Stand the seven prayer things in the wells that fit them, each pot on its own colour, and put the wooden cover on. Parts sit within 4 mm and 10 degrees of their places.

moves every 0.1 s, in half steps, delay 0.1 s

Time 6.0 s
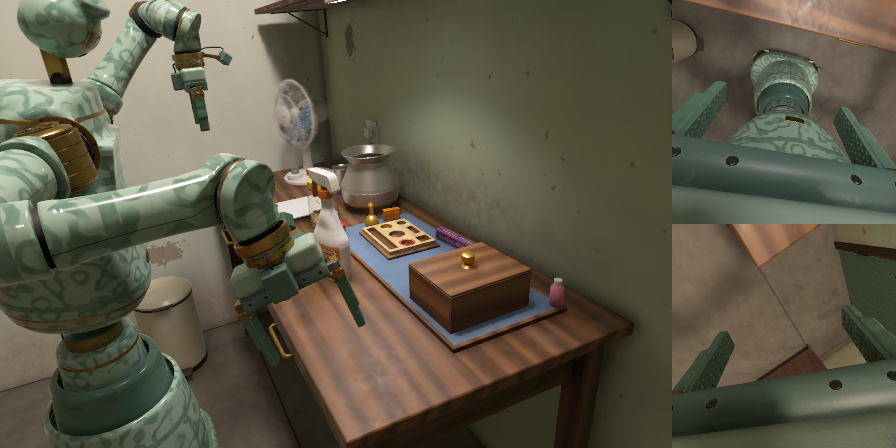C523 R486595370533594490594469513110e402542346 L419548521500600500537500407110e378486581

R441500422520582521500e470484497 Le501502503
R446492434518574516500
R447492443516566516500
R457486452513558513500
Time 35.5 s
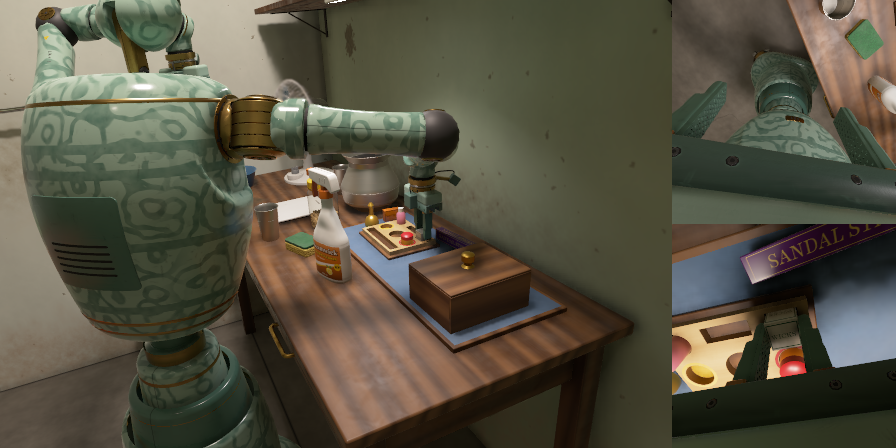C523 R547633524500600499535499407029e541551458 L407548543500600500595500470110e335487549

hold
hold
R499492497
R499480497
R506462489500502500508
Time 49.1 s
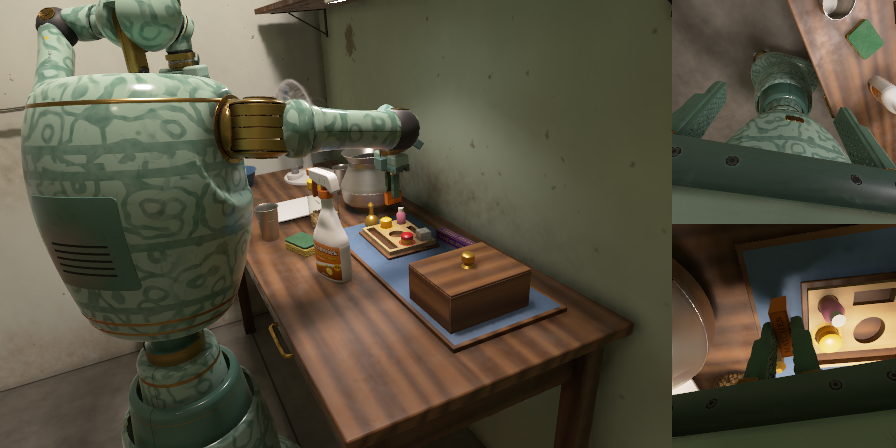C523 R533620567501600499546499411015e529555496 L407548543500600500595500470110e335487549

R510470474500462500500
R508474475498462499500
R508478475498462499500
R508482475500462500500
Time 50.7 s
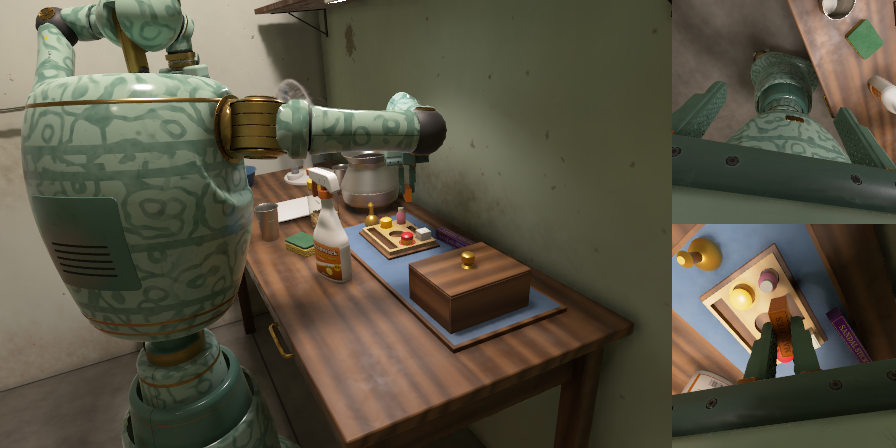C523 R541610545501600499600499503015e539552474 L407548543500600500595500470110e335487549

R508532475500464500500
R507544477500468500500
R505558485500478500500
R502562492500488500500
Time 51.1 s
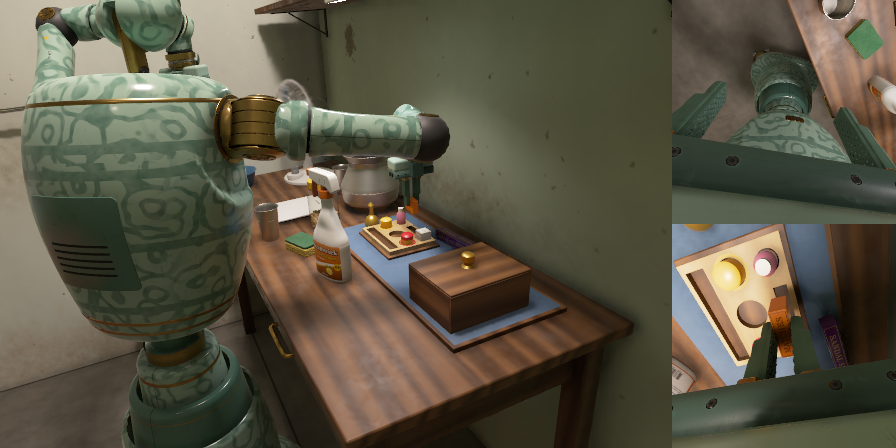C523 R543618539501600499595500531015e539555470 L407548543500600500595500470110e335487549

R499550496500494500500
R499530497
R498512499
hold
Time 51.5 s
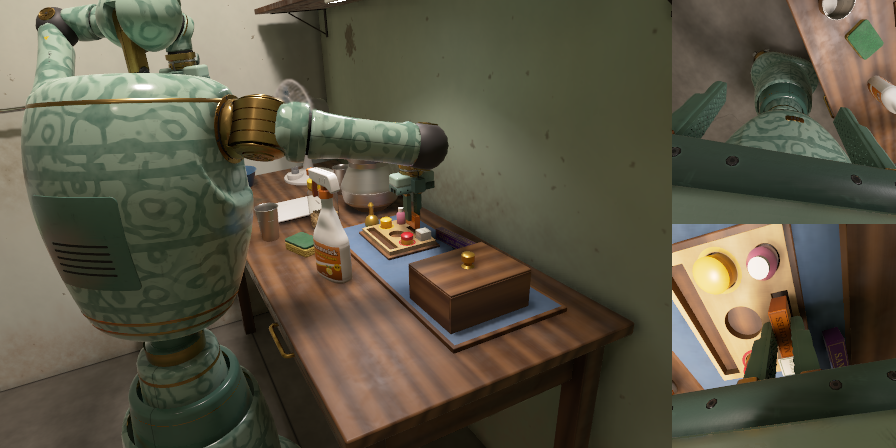C523 R543627539501600499594500535015e539558469 L407548543500600500595500470110e335487549

hold
R502502501
R502506501500498500500
R500510500
R501512498
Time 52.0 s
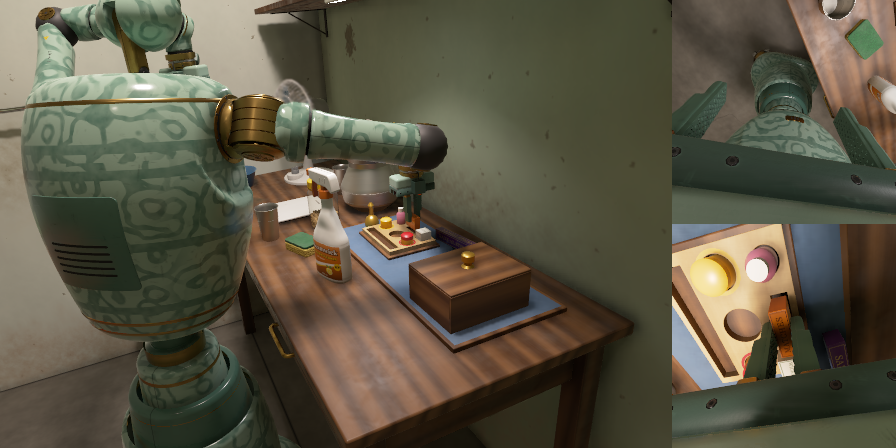C523 R543628539501600499594500535015e538559470 L407548543500600500595500470110e335487549

R501514498
R500516500
R498514499
R498510499
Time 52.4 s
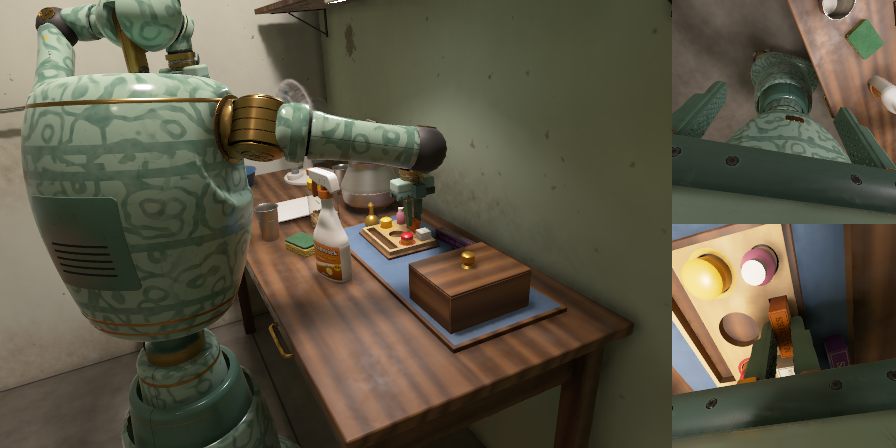C523 R544631539501600499593500536015e538560470 L407548543500600500595500470110e335487549

R500504500
hold
hold
hold
R500500500500500500512
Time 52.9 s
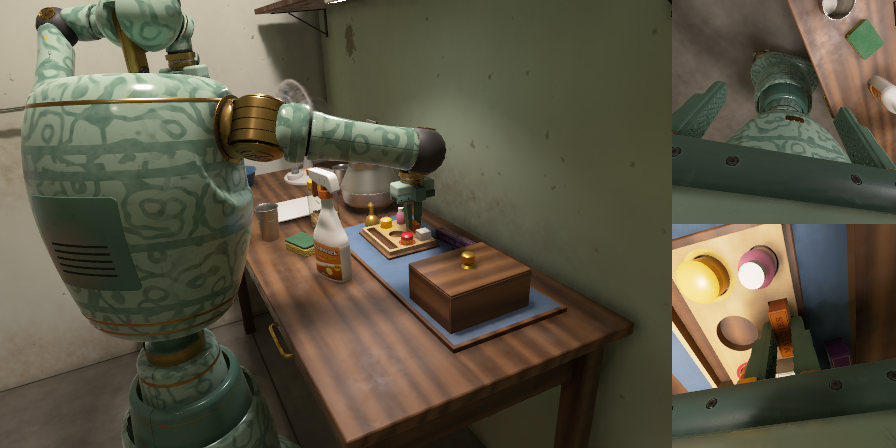C523 R543633539501600499593500536015e538561470 L407548543500600500595500470110e335487549

hold
hold
hold
R499492497
R499482497
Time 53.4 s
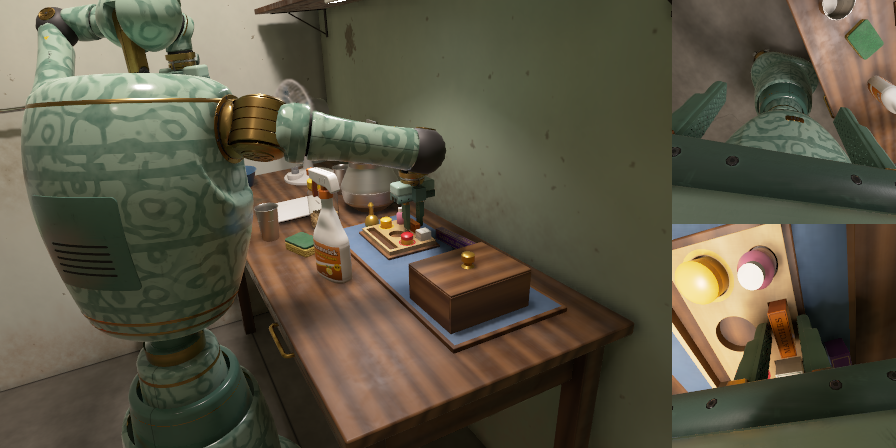C523 R544633539501600499593500536027e538561471 L407548543500600500595500470110e335487549

R501472498500500500511
R506466496
R518466483500498500500
R537472464500496500500
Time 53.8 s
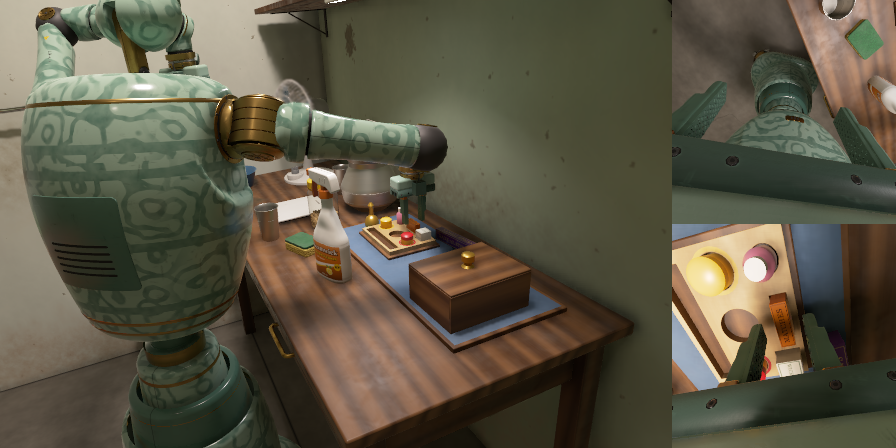C523 R544628539501600499593500536038e538559469 L407548543500600500595500470110e335487549

R553482448502494501500
R565490437500492500500
R570498432500490500500
R570504434500490500500
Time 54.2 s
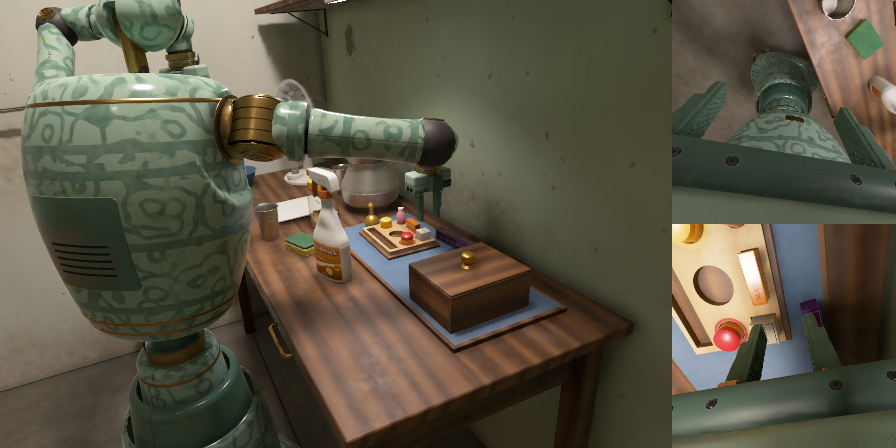C523 R554624528501600499592500540038e540555460 L407548543500600500595500470110e335487549

R561512440500492500500
R549516451500494500500
R534518465
R519518481
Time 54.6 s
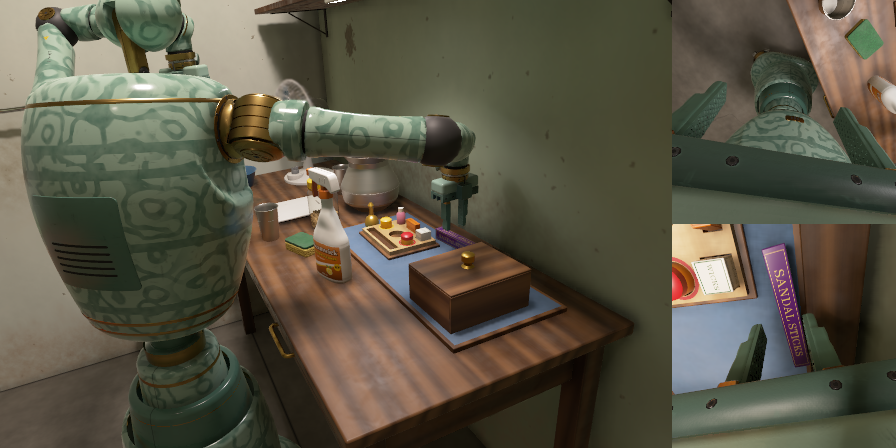C523 R567626516500600499589500546038e541552452 L407548543500600500595500470110e335487549

R509512490
hold
hold
hold
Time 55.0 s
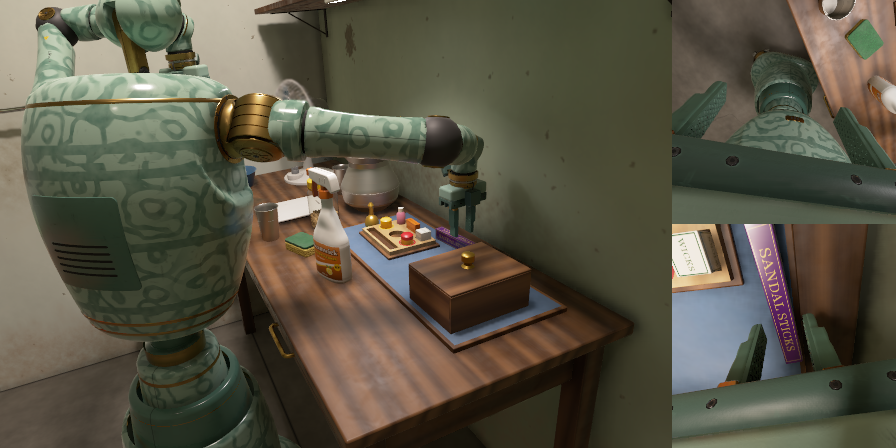C523 R570628513500600499589500546038e541553452 L407548543500600500595500470110e335487549

R498506499500498500497
R498514499500498500496
R500524500500500500497
R500530500e499504510
R498526499501500498497
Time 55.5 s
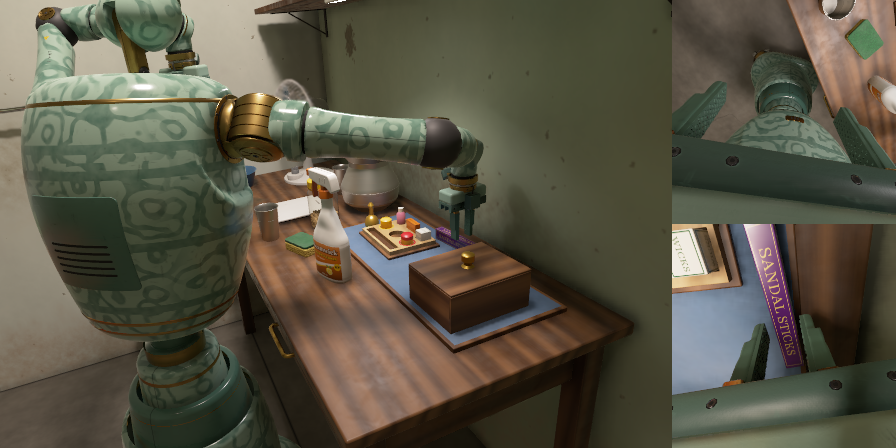C523 R570631513500600499589500546032e541554452 L407548543500600500595500470110e335487549

R500514500501500498500
R498506499500500500497
R500502500
hold
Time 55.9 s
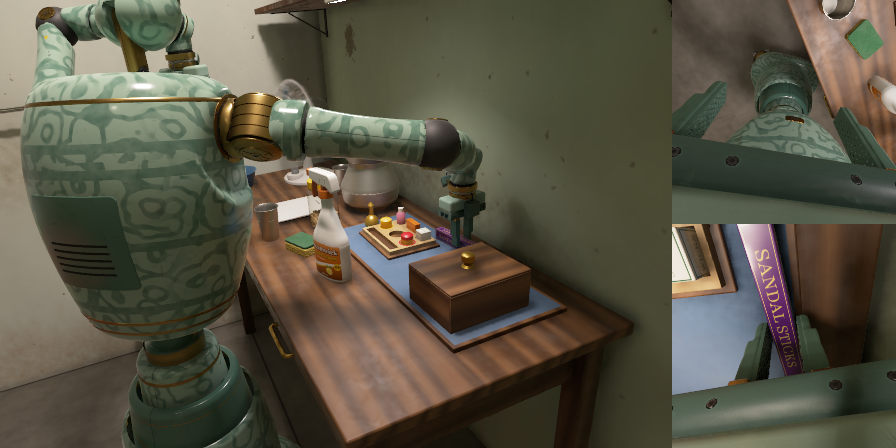C523 R570635513501600499589500546026e540554454 L407548543500600500595500470110e335487549

R500498500500500500497
hold
R500498500500500500497
hold
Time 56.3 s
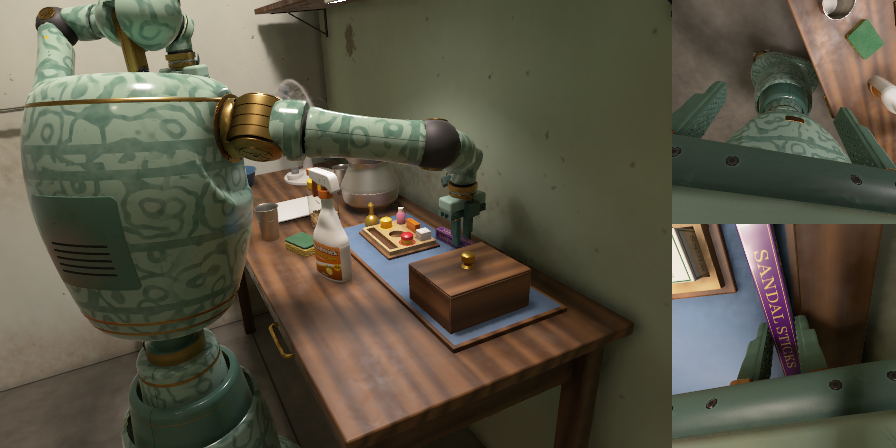C523 R570636513500600499589500546023e540554454 L407548543500600500595500470110e335487549

R498500499500500500497
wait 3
R501486498
R498468499
R489446503
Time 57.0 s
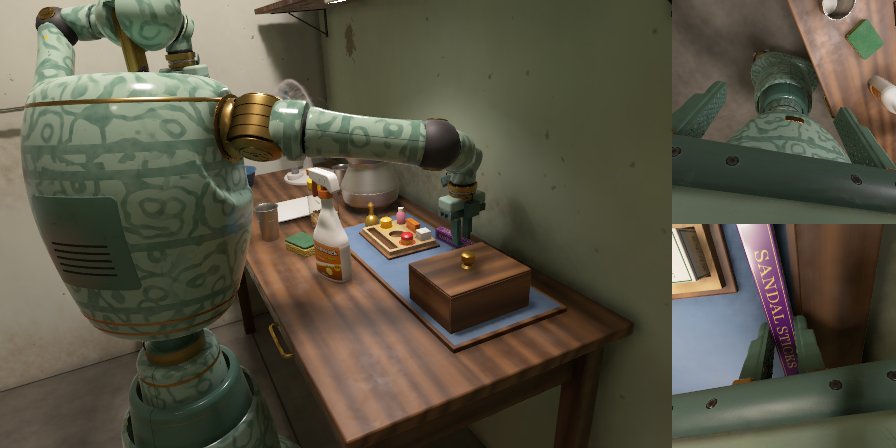C523 R570635513500600499589500546021e541554454 L407548543500600500595500470110e335487549

R475432507500502500500
R445434514500504500500
R415448521500506500500
R397466526500508500500
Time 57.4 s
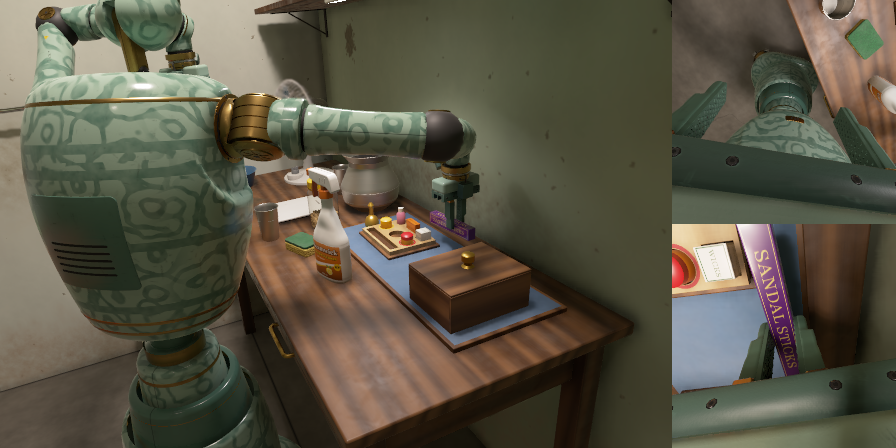C523 R564622515501600499589500545021e541549450 L407548543500600500595500470110e335487549

R392482528499508502500
R388496529499508502500
R390506528499508502500
R399514526499508502500
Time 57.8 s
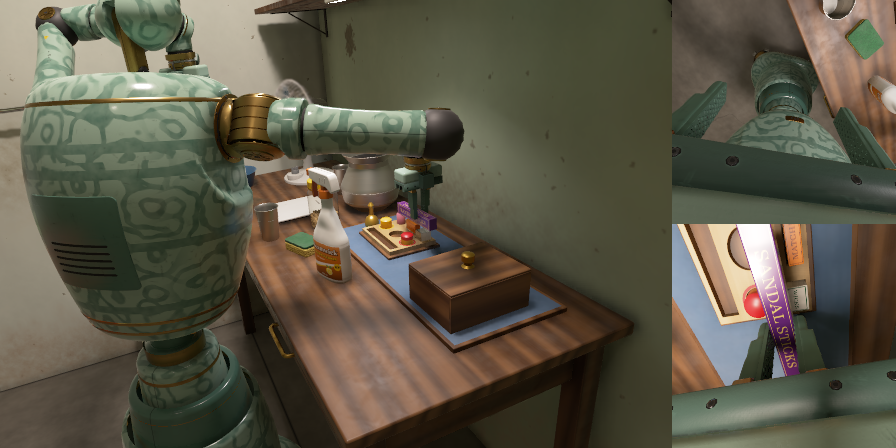C523 R542618521501600499592499540021e541549451 L407548543500600500595500470110e335487549

R413520522499506502500
R438528516499504502500
R464534507
R485532501
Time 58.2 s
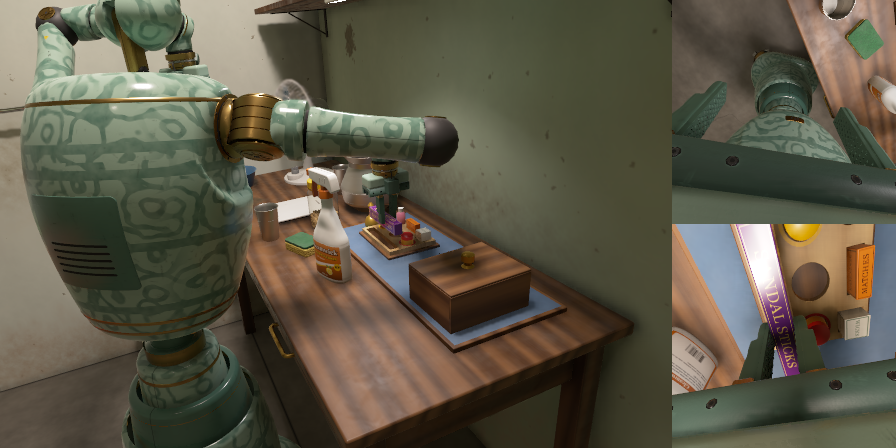C523 R524622526501600499594500535021e540554458 L407548543500600500595500470110e335487549

R496526501
R500514500
hold
hold
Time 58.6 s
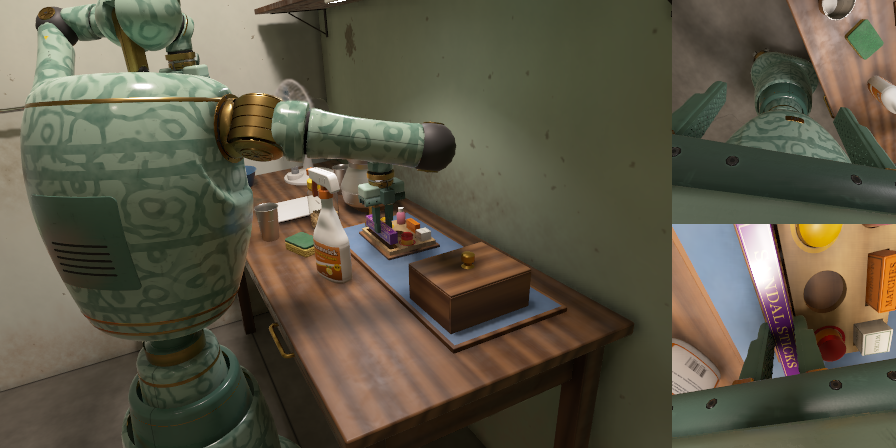C523 R522628526500600499594500535021e540557460 L407548543500600500595500470110e335487549

hold
R498502499
R497504501
R500508500
R500512500
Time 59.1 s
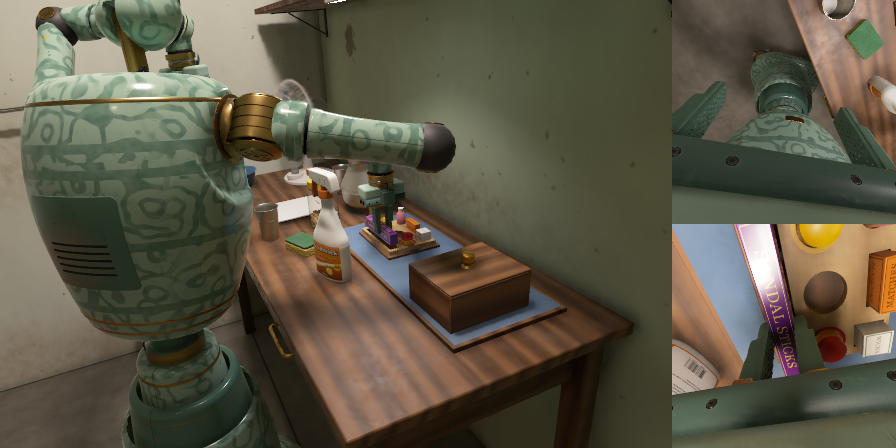C523 R522628526500600499594500535021e540557460 L407548543500600500595500470110e335487549

R500516500
R500518500
R498514499
R498510499
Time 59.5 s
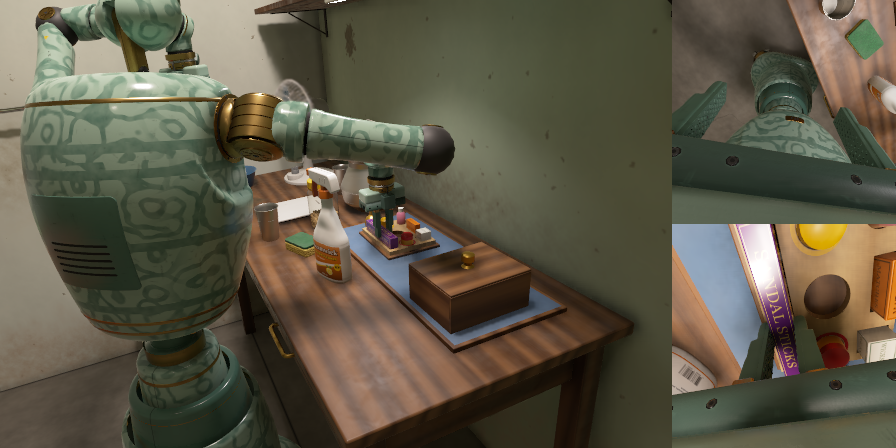C523 R522632526500600499594500535021e540558460 L407548543500600500595500470110e335487549

hold
hold
hold
R501498498500502500512
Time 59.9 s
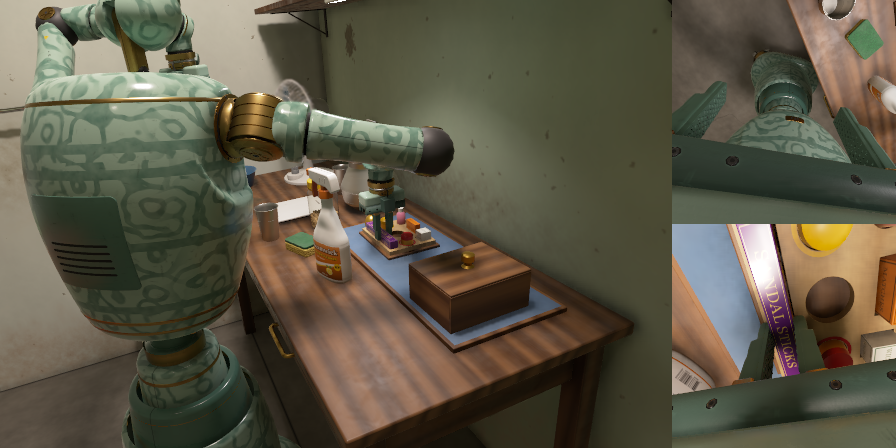C523 R522633527500600499594500535021e539559461 L407548543500600500595500470110e335487549

hold
hold
hold
R499492502
R499482502
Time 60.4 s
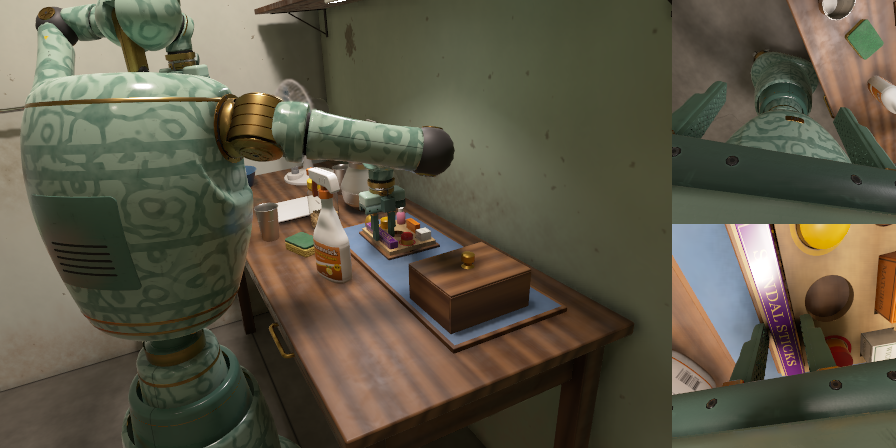C523 R522633526500600499594500535033e539559461 L407548543500600500595500470110e335487549

R498464514500502500500
R494444532500506500500
R490440558500512500500
R486450582500516500500e490496577
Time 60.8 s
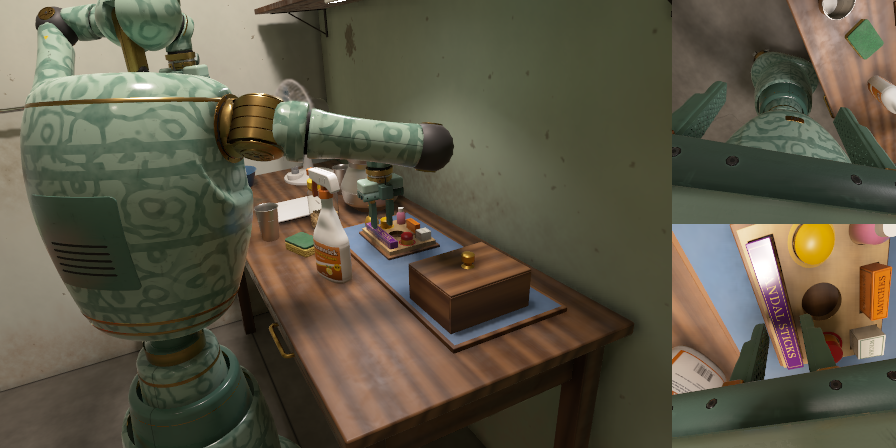C523 R521626530500600499594500533033e540558463 L407548543500600500595500470110e335487549

R484464596500518500500e481500593
R485476600501520498500
R484486594501520498500
R487494580501516498500
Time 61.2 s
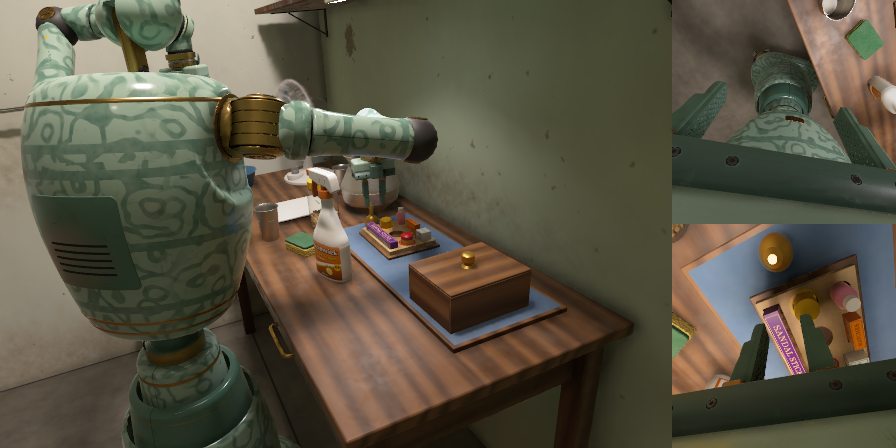C523 R518618552500600499598500518033e536558481 L407548543500600500595500470110e335487549

R489498560500512500500
R493500540500508500500
R496502520
hold
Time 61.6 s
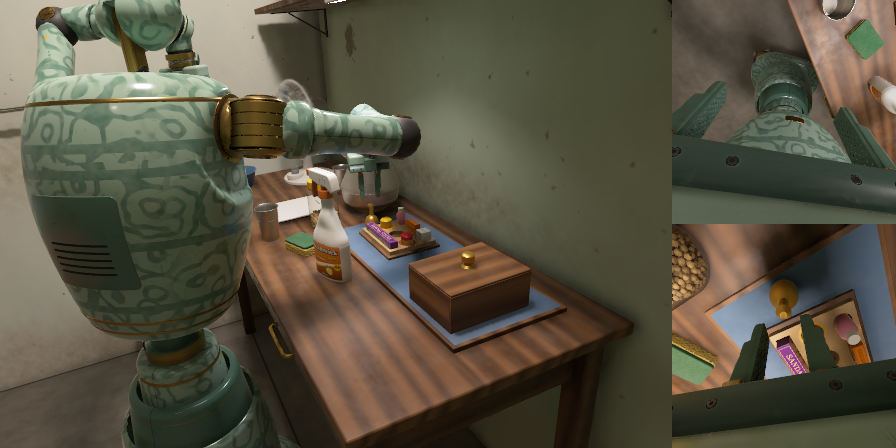C523 R517618563500600498599500510033e530558494 L407548543500600500595500470110e335487549

R500500500
hold
hold
R500510500502502501497
R501524498
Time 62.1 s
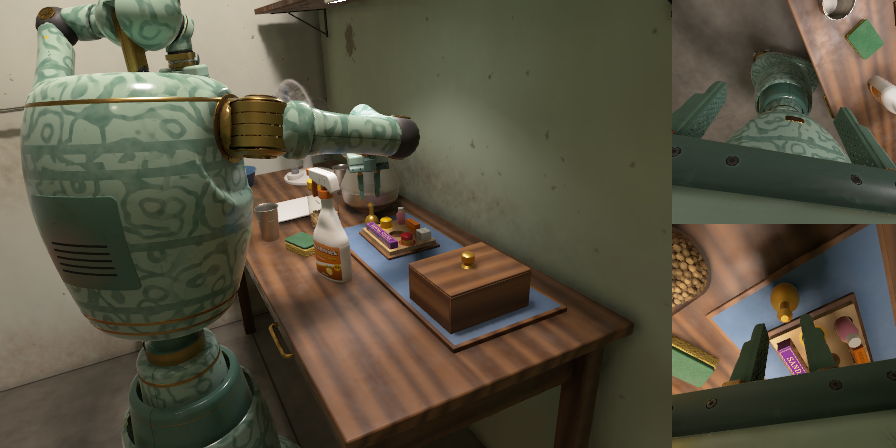C523 R516618564500600499599500510033e529559494 L407548543500600500595500470110e335487549

R501540498500500500497
R498548499
R500540500501500498497
R500526500
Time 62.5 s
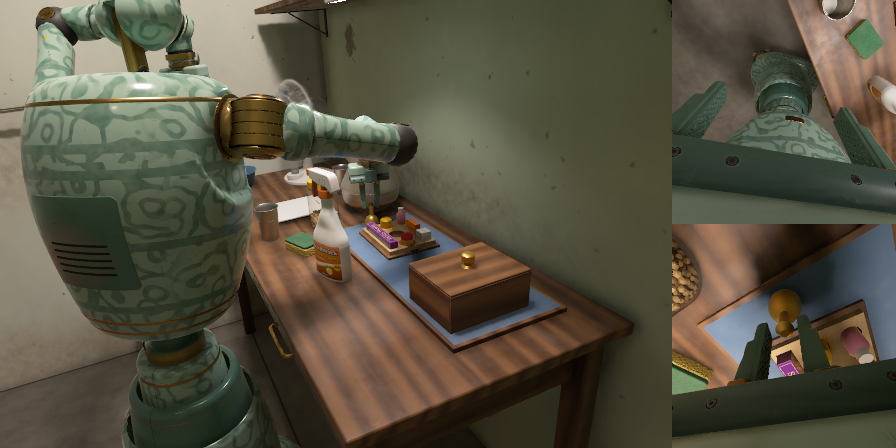C523 R516625564500600499600500510027e528562494 L407548543500600500595500470110e335487549

R501512498
hold
hold
R498498499500500500497
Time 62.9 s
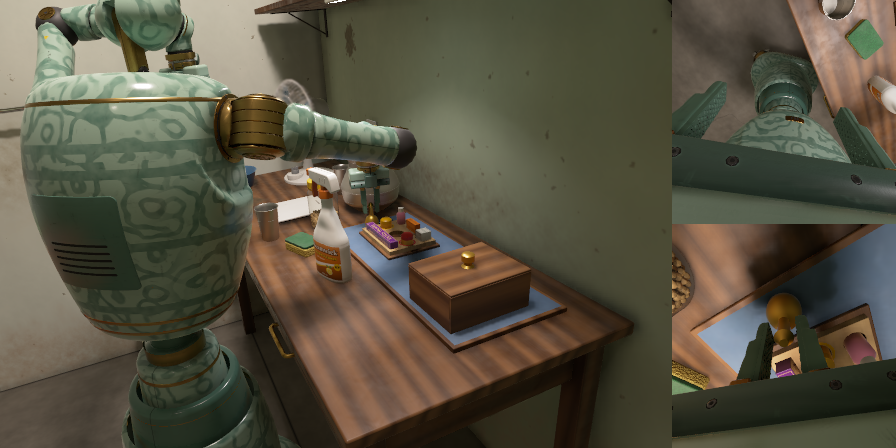C523 R517629564501600499600499510024e527564494 L407548543500600500595500470110e335487549

hold
R500498500500500500497
hold
R500498500500500500497
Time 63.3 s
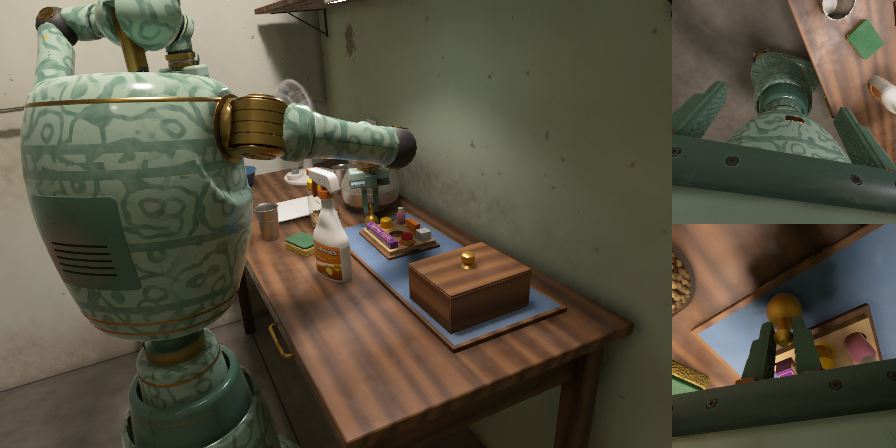C523 R517629564501600499600499510018e527564494 L407548543500600500595500470110e335487549

hold
R498498499500500500497
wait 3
R501488498
R501474496
R505452491
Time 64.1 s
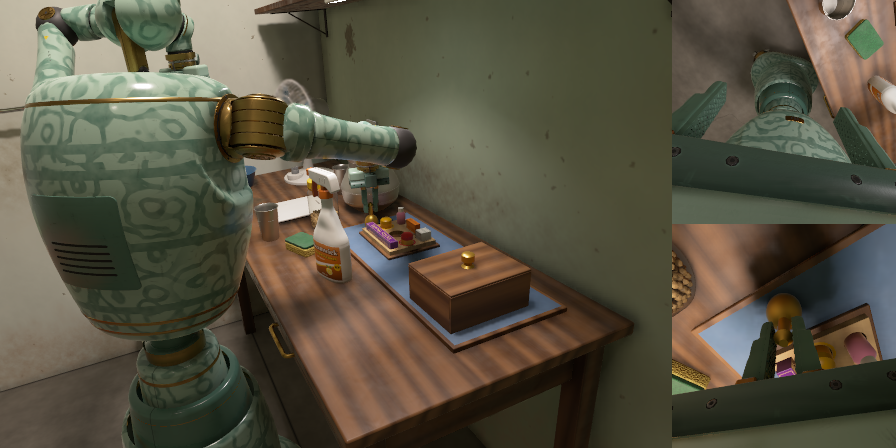C523 R516628564501600499600499510017e528564494 L407548543500600500595500470110e335487549

R509434480
R519428460
R530434440
R539454424
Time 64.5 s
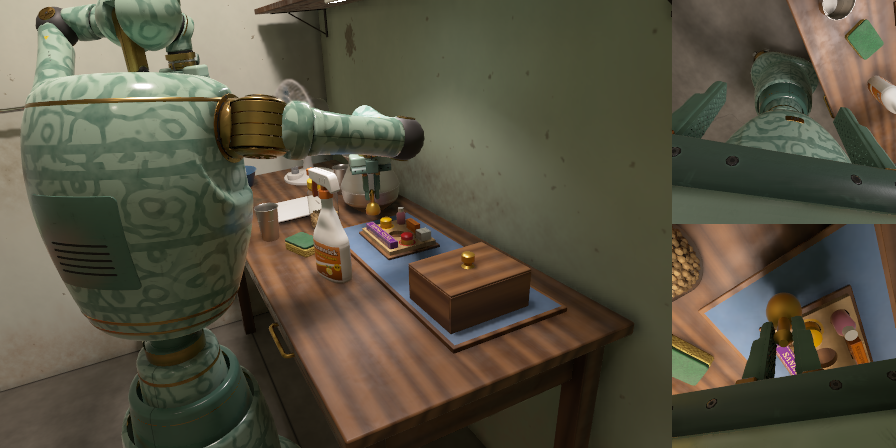C523 R518618561501600499600499510017e532558490 L407548543500600500595500470110e335487549

R543478417
R544506415
R540526422
R529540442
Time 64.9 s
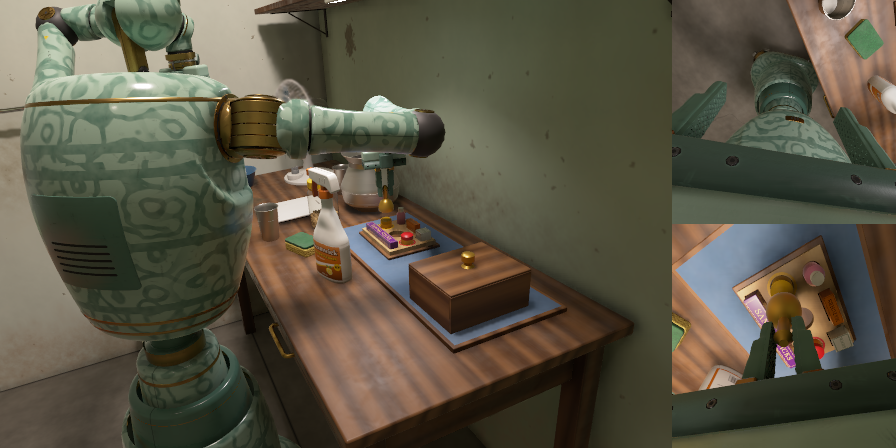C523 R527611543501600499600499509017e539553473 L407548543500600500595500470110e335487549

R515546465
R507538483
R502524494
R501510498
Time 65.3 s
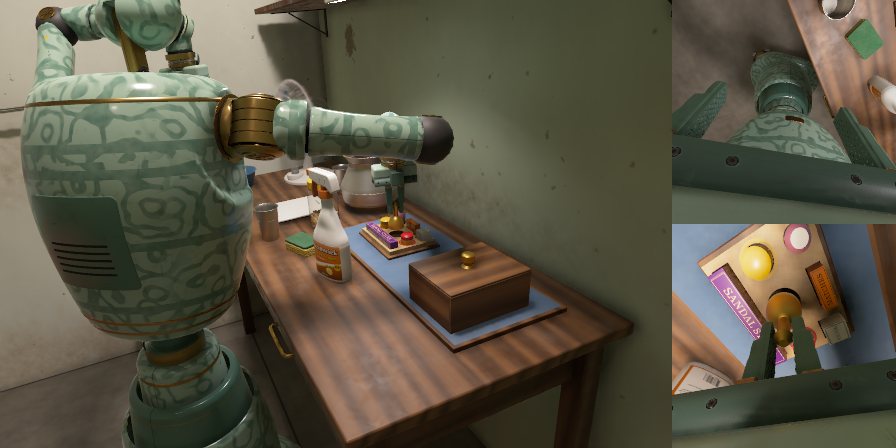C523 R531620534501600499600499510017e540554465 L407548543500600500595500470110e335487549

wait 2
R498498499
hold
R498502499
R500506500
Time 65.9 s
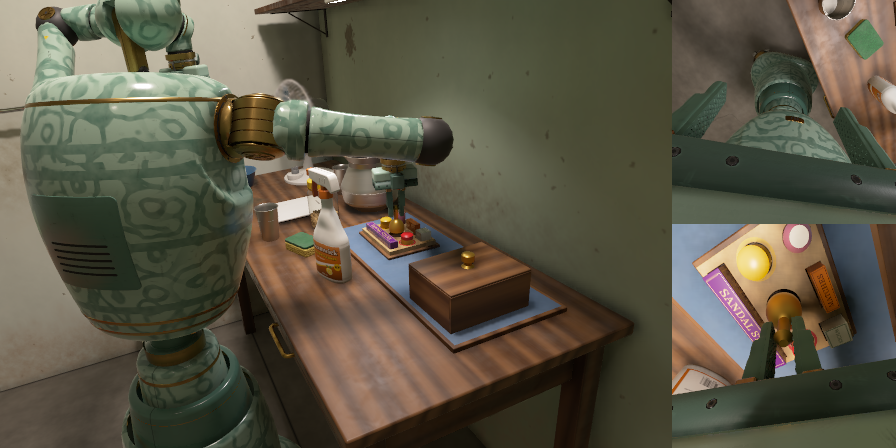C523 R531621534501600499600499510017e540555465 L407548543500600500595500470110e335487549

R500510500
R499512497
R499514497
R501516498
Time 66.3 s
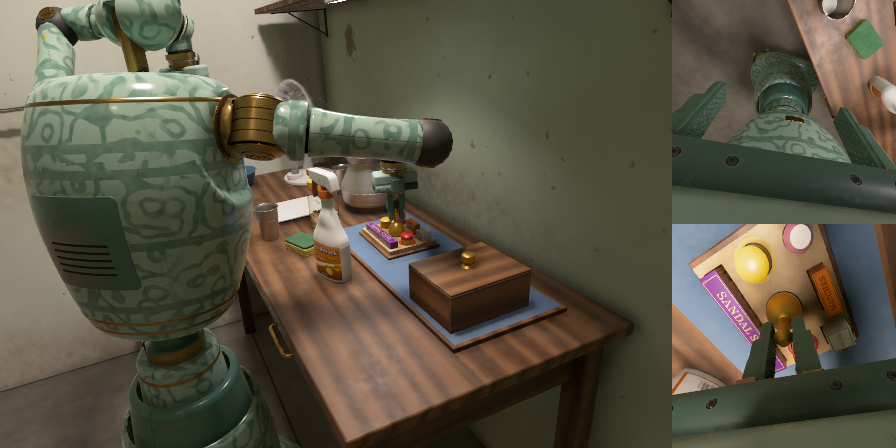C523 R531624534501600499600499510017e540556465 L407548543500600500595500470110e335487549

R500514500
R500510500
hold
hold
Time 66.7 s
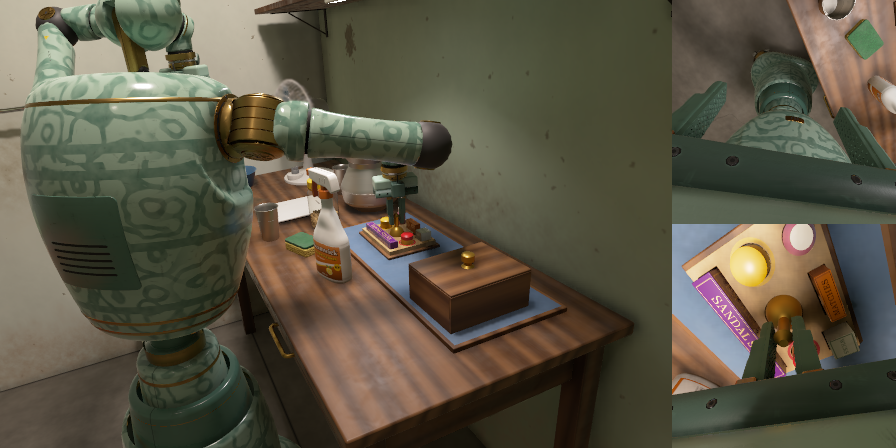C523 R532627534501600499600499510017e539557465 L407548543500600500595500470110e335487549

R498500499500500500512
hold
hold
hold
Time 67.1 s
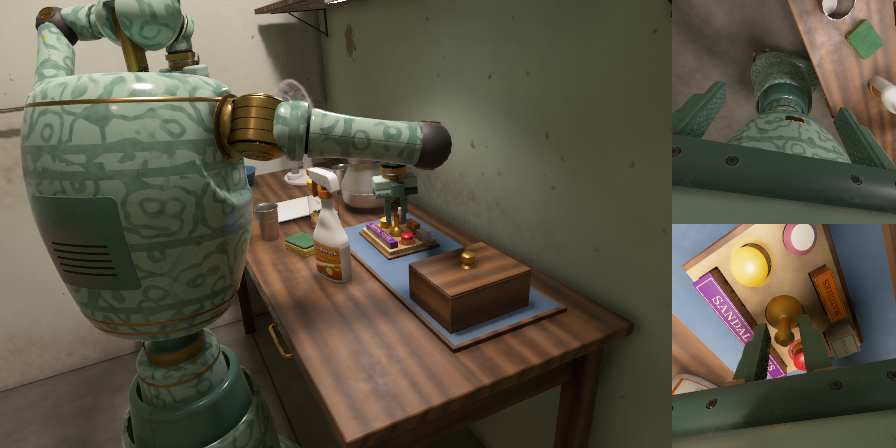C523 R531627534501600499600499510029e539557465 L407548543500600500595500470110e335487549

R501496498
R501486498
R500472500500500500520
R500458500
R501450496
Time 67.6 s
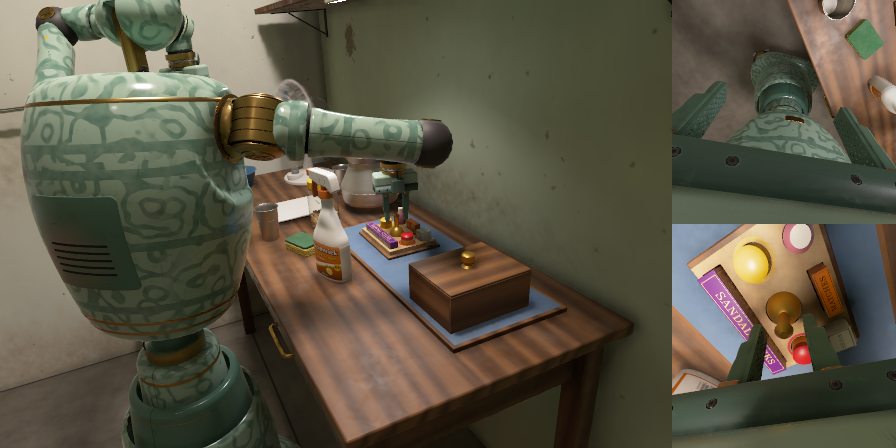C523 R531624534501600499600499510038e540556465 L407548543500600500595500470110e335487549

R505458477500508500500
R515466454500516500500
R523472428500526500500
R529474409499532502500
